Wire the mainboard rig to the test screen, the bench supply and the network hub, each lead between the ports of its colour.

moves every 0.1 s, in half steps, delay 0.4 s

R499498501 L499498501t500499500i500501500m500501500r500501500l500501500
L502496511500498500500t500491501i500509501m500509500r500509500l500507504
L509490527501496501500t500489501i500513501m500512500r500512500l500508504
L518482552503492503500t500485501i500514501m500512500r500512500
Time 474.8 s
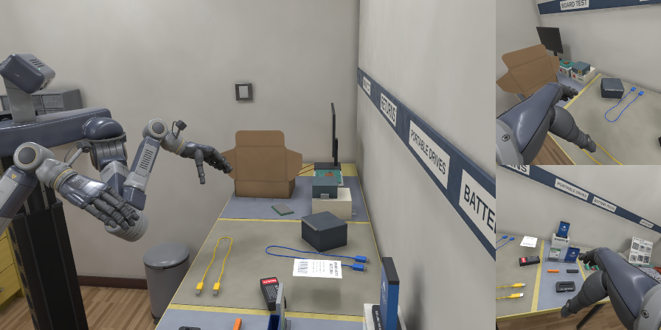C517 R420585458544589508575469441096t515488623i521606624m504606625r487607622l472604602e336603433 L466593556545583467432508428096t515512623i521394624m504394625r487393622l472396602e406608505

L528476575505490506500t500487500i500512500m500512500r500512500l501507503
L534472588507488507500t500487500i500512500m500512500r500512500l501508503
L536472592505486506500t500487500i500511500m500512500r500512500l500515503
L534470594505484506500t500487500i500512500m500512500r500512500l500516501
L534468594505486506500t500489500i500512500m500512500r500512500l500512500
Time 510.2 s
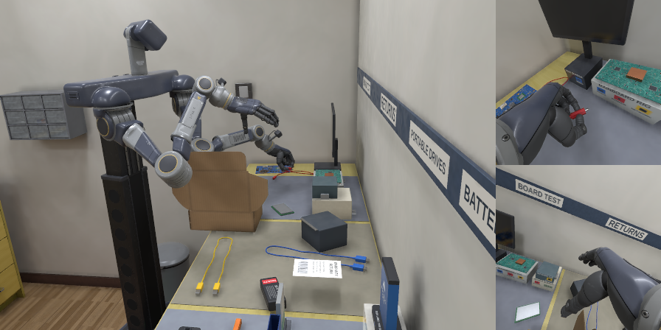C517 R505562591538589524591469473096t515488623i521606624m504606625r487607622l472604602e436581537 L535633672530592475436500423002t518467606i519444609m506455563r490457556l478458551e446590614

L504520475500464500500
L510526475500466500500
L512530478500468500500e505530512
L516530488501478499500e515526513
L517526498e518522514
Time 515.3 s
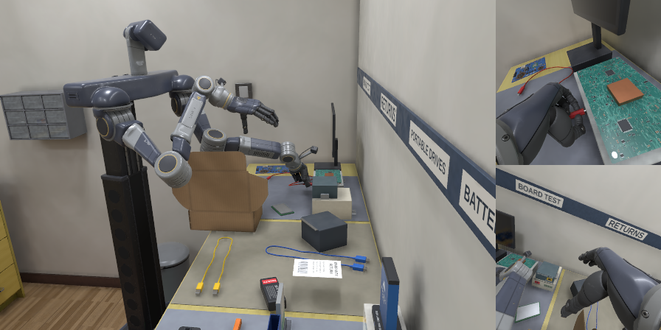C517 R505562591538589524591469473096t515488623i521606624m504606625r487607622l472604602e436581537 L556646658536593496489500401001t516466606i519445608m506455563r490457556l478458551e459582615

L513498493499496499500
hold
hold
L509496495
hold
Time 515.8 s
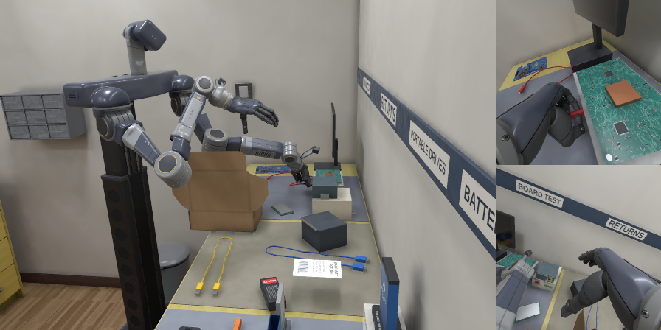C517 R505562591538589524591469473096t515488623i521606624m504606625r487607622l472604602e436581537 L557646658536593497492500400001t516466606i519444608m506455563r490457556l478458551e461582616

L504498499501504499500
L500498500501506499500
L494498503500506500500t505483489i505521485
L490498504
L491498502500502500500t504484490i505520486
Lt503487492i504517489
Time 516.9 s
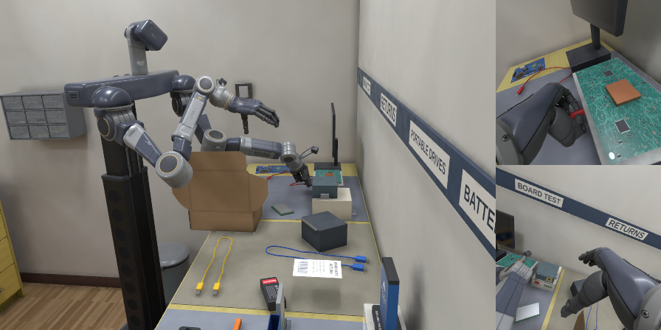C517 R505562591538589524591469473096t515488623i521606624m504606625r487607622l472604602e436581537 L556646658536593496489500401001t518466606i519445608m506455563r490457556l478458551e459582615

hold
L497498500
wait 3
Lt503482489i505520485
Lt501491496i502511494
Lt500501500i500501500
Lt500502500i500499500
Lt500503500i499498499
Lt500504501i499497499
Lt499508501i498490499m500501503r500502502l500501502
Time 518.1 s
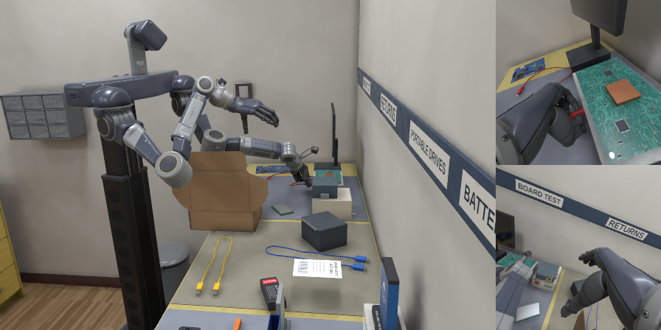C517 R505562591538589524591469473096t515488623i521606624m504606625r487607622l472604602e436581537 L556646658536593496489500401001t518466607i520445609m506455563r490457556l478458551e459582615

Lt499508500i498486498m500501507r500501504l500501503
Lt500504499i499490499m500502507r501503505l501502506
Lt500501499i500496500m500500506r500501506l501501504
Lm500500505
L497496503r500500504l500500502
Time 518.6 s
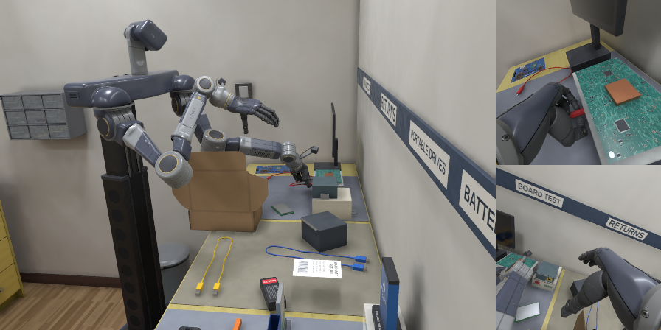C517 R505562591538589524591469473096t515488623i521606624m504606625r487607622l472604602e436581537 L556646658536593496489500401009t518472608i518439608m506456563r490458556l478458551e459582615

L496492504i500501500r500500502
L493482504m500500501r500500502l500500502
L489470502r500500502
L481456506500504500500
L473446512500510500500e480466475
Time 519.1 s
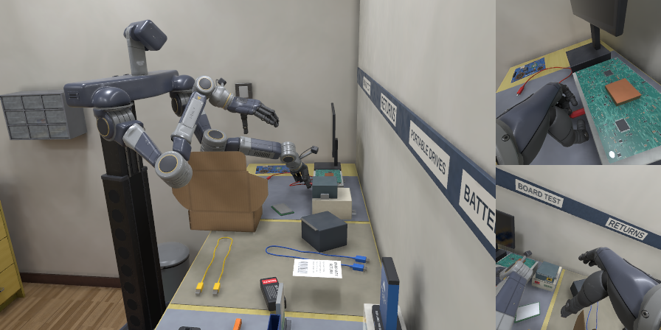C517 R505562591538589524591469473096t515488623i521606624m504606625r487607622l472604602e436581537 L556646658536593496489500401018t517476607i517430608m506457573r490460563l478460557e459582615

L471452519500518500500l501501501
L481464523499528499500
L492476529499534499500
L497482530500536500500
L499486528500536500500
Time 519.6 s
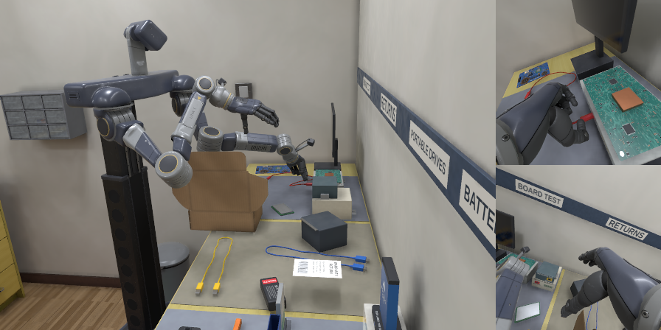C517 R505562591538589524591469473096t515488623i521606624m504606625r487607622l472604602e436581537 L552635660536593494483500401017t517476607i517431608m506457574r490460566l478460559e454575610

L499486528500536500500e535460509
L496486528501536499500e533476513
L496488528501538499500
L494490529500538500500
L494490529500538500500
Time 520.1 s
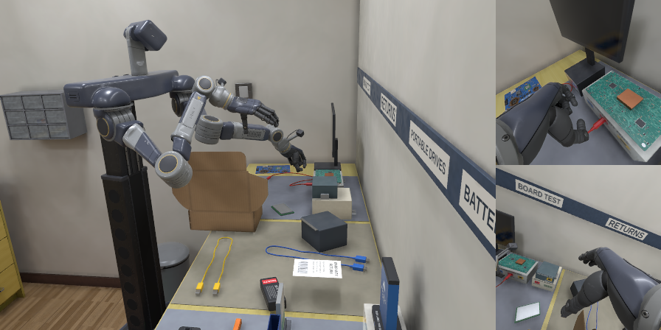C517 R505562591538589524591469473096t515488623i521606624m504606625r487607622l472604602e436581537 L550630666533593483456499410017t517476607i517431608m506457574r490460566l479461559e458565608

L492492529499538499500
L486496532499536499500
L483498535499536499500
L480498535499536499500e542524546
L476502536499536499500e543520550
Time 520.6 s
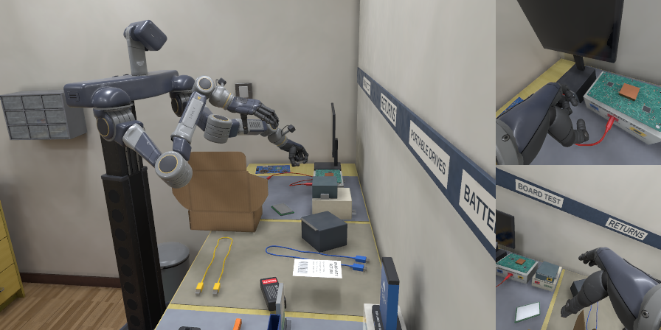C517 R505562591538589524591469473096t515488623i521606624m504606625r487607622l472604602e436581537 L549627674525593473428499431017t517476607i517431608m506457574r490460566l479461559e465568614

L474506537499536499500e543524556
L471508540500536500500e541526560
L467508541499536501500e538524565
L464510541497536500500e535522568
L460514542499536499500e529524571
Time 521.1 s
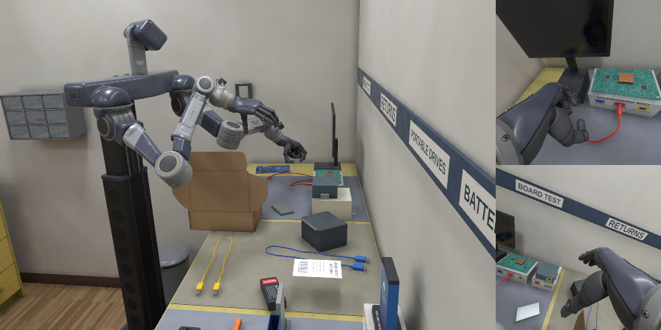C517 R505562591538589524591469473096t515488623i521606624m504606625r487607622l472604602e436581537 L544627683516592465409500459017t517476607i517431608m506457574r490460566l479461559e476577625

L457516542500536500500e524526570
L456516543499536501500e519524572
L454518545499536501500e515524573
L454518545499536499500e510522573
L454518542499536499500
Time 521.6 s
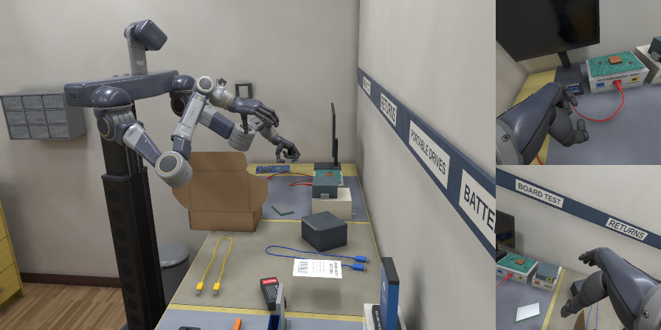C517 R505562591538589524591469473096t515488623i521606624m504606625r487607622l472604602e436581537 L535630694503592461400500493017t517476607i517431608m506457574r490460566l479461559e486584643

L454520542499536501500
L456534538499532501500
L456550529500528500500
L468552516500520500500
L484544501
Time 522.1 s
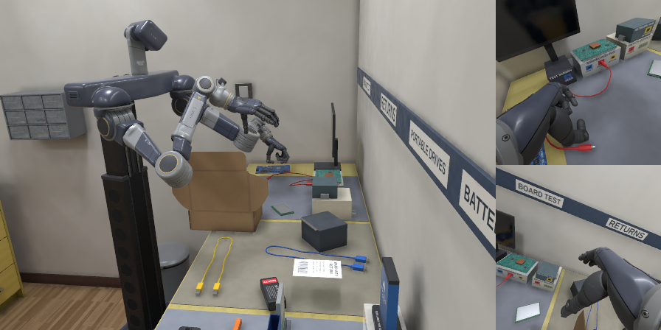C517 R505562591538589524591469473096t515488623i521606624m504606625r487607622l472604602e436581537 L523635706489592461404500528017t517476607i517431608m506457574r490460566l479461559e489591663

L493528495
L496510496
L499500499e504494499
hold
hold
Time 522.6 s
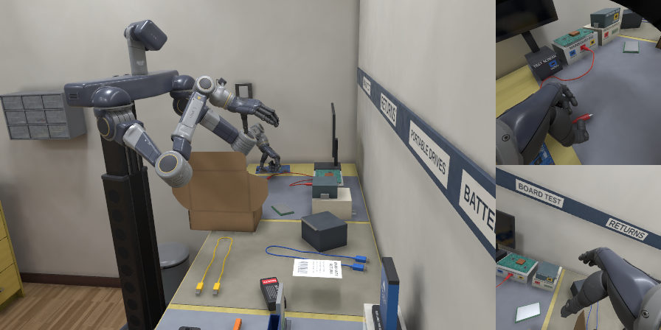C517 R505562591538589524591469473096t515488623i521606624m504606625r487607622l472604602e436581537 L513648713480591464412500548017t517476607i517431608m506457574r490460566l479461559e485598674

hold
hold
hold
hold
L497496497
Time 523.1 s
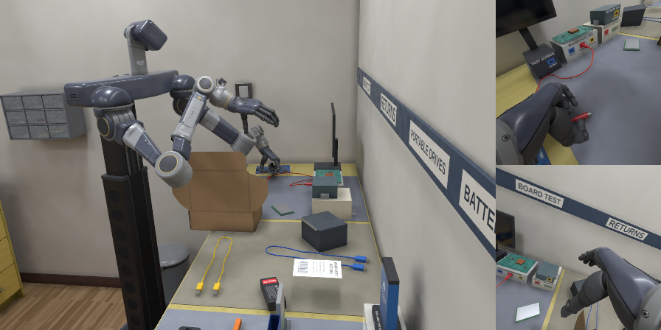C517 R505562591538589524591469473096t515488623i521606624m504606625r487607622l472604602e436581537 L513649713480591464412500548017t517476607i517431608m506457574r490460566l479461559e485598674

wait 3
Le490512501
Le474532505
Le464542508
Le458542511
Le458538514
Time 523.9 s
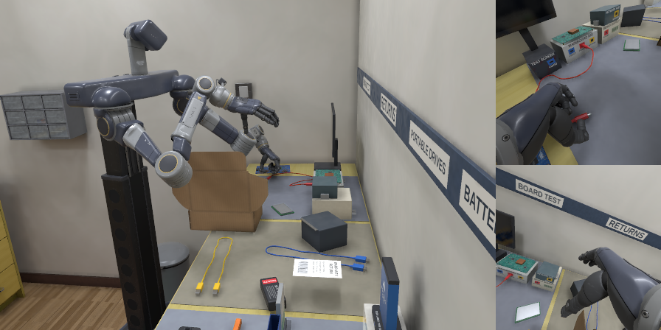C517 R505562591538589524591469473096t515488623i521606624m504606625r487607622l472604602e436581537 L514649712480591464412500548017t517476607i517431608m506457574r490460566l479461559e485598674

Le460534515
Le460532518
L497500500e461530520
Le462526521
Le462522521
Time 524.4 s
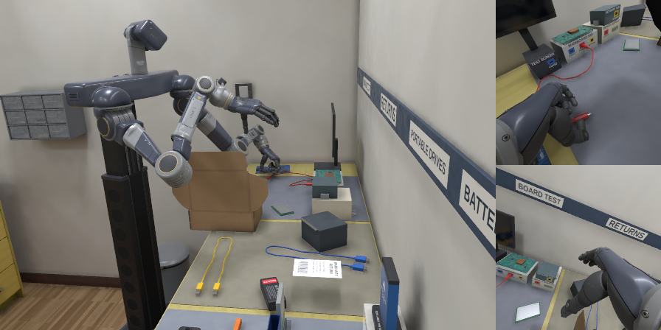C517 R505562591538589524591469473096t515488623i521606624m504606625r487607622l472604602e436581537 L513649712480591464412499548017t517476607i517431608m506457574r490460566l479461559e476608676

Le468516518
hold
hold
L497498497
hold
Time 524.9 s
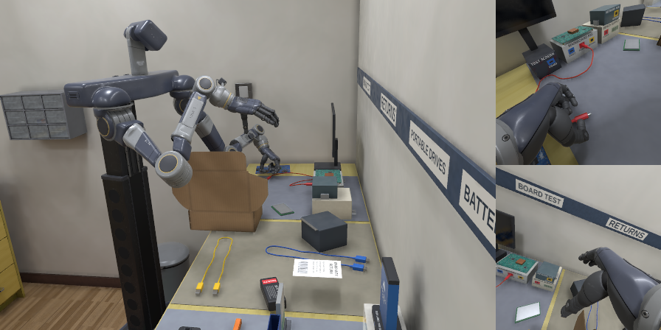C517 R505562591538589524591469473096t515488623i521606624m504606625r487607622l472604602e436581537 L513649712480591464412499548017t517476607i517431608m506457574r490460566l479461559e465615682

hold
L496504498t500498499i500502499
L494512497t500491497i501508497m500500498r500499498l500500498
L495522494499502499500t500497499i500503499m500499500r500500499l500499500
L495528494t501490497i502509497m500500498r500500498l500500498
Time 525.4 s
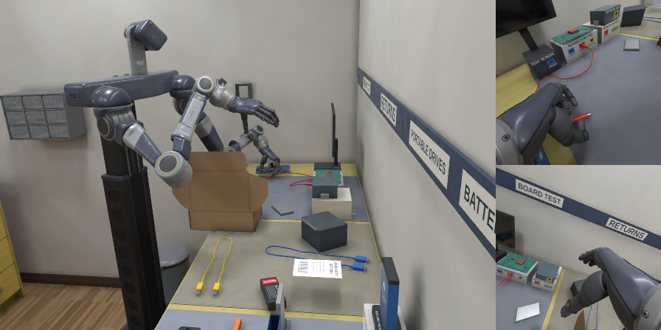C517 R505562591538589524591469473096t515488623i521606624m504606625r487607622l472604602e436581537 L513649712480591464412500548017t517476607i517431608m506457574r490460566l479461559e463616683

L496526496t500502501i500500501m500500501r500500501l500500501
L497518497t501494498i501507498m500500499r500500498l500500499
Lt500505502i499495503m500500502r500500501l500500502
hold
L497500500
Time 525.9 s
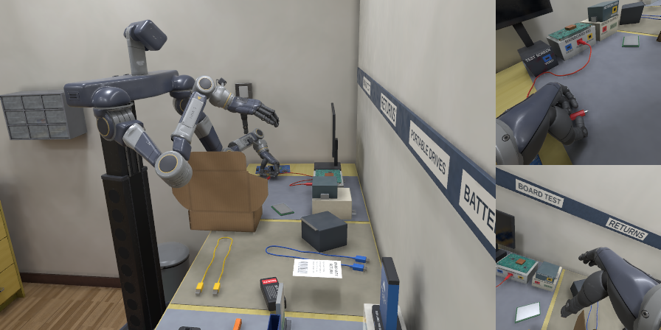C517 R505562591538589524591469473096t515488623i521606624m504606625r487607622l472604602e436581537 L513654711480591464413500549006t517468604i518438605m506457573r490460565l479461558e461617683

Lm500500503
hold
hold
Lm499499502
Lt500495500i500505500
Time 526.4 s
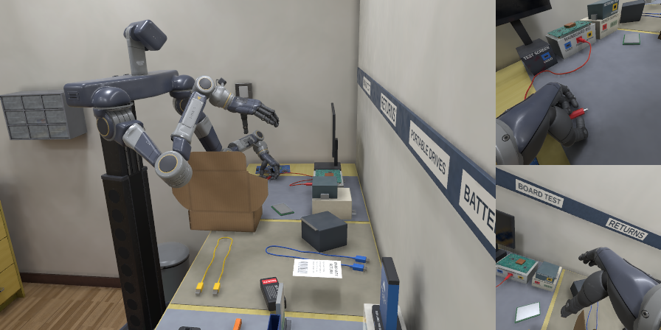C517 R505562591538589524591469473096t515488623i521606624m504606625r487607622l472604602e436581537 L513656711481591464413501549012t518472606i518434608m506457573r490460566l478461560e461618682

Lm500500501
Li501505500
Li501506500
Lt500501500i501505500
Lt500504500i500505500
Lt500502500i500501499
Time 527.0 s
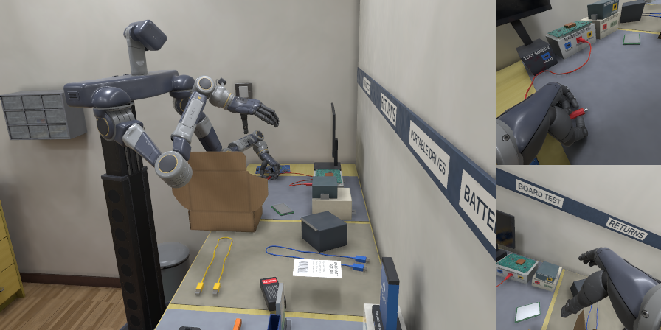C517 R505562591538589524591469473096t515488623i521606624m504606625r487607622l472604602e436581537 L513656711481591464413501549007t518469606i518437608m506456574r490460566l478461560e461618682

Lt500498499i500502498m499500500l500500499
Lt500494498i501504497m500500497r500500497l501500497
Lt500494498
Li501505498m500500497r500500497
Lt500496498m500500497r500500497l501500497
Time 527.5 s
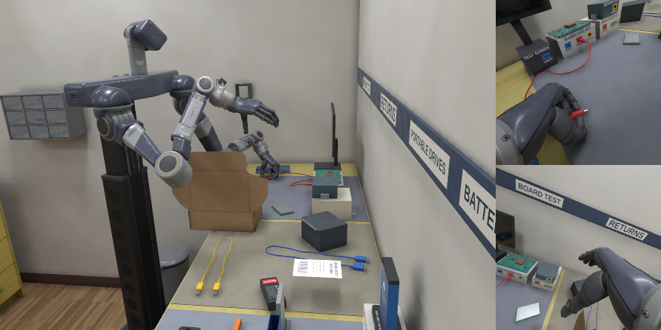C517 R505562591538589524591469473096t515488623i521606624m504606625r487607622l472604602e436581537 L513656711481591464413501549006t518470606i518443608m507457573r490460566l478461560e461618682

Lm500500497r500500497
Lm500500497
Lt500497499m500500497r500500497l500500498
Lt500494497i501509496m500500497
L497494500t501487493i503515491m500499498r500499498l500499498
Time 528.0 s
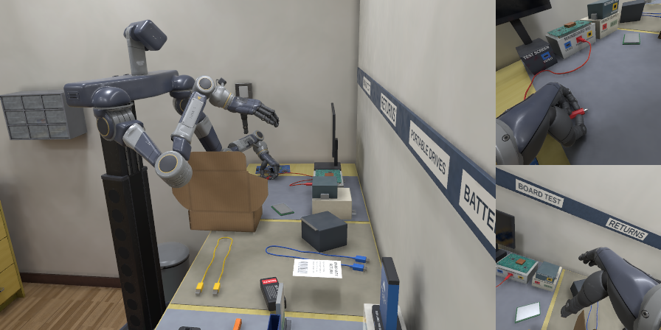C517 R505562591538589524591469473096t515488623i521606624m504606625r487607622l472604602e436581537 L513656711480591464413500549001t518466606i519443607m506457569r490460562l479461556e461618682

L497486500t502481489i504519487m500499498
L499470499t502484491i504517489r499499499l500499499
L499454493501498499500t501487493i503514492m500499498r499499498l500499498
L501436483501490499500t501491496i502511495m500499498
L501426469500480500500r500499498
